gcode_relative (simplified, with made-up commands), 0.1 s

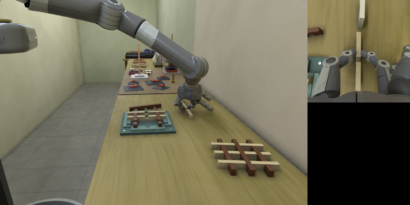R 788 59 28, 22 54 -81, 95 -31 6, 9, tips 0 -18 176, 30 123 158, 0 14 178, -30 120 161. Camera 275 -767 378, 36 88 -32, 93 -38 0

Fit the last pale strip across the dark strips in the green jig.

G91 G1 X0.0 Y0.0 Z0.0 A0.0 B0.0 C0.0 S0.0
M100 (thumb) 0.0 2.4 -0.5
M100 (index) 0.0 -2.5 1.4
M100 (middle) 0.0 -2.9 -1.8
M100 (ring) 0.0 -3.4 3.4
